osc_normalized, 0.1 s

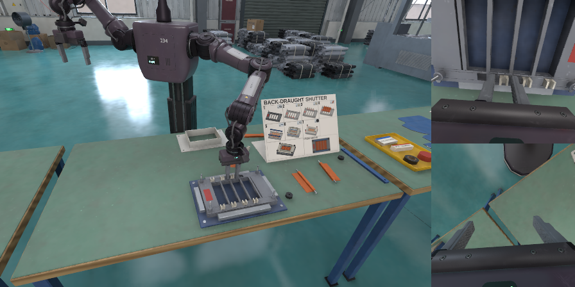R 344 -293 1213, 0 0 -100, 0 100 0, 110. L 465 455 843, 0 0 -100, 50 -87 0, 29. Base. Camera 1170 553 1449, -82 -20 -54, -26 97 3

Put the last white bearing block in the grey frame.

[0.000, 0.000, 0.000, 0.000, 0.000, 0.000, -1.00, 0.002, -0.001, 0.021, -0.004, 0.002, 0.014, 0.47, 0.000, 0.000, 0.000]
